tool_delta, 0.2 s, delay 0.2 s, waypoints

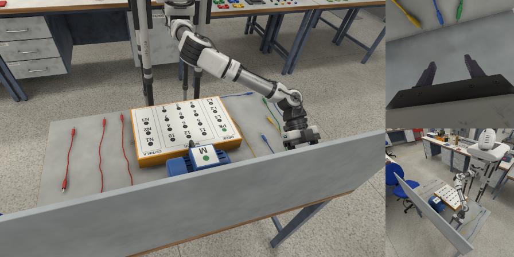R 412 617 413, 26 54 -80, 95 0 30, 69. Base. Camera 746, 4 74 67, 100 -5 0

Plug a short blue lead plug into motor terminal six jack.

R564496546498500500461 B500500500
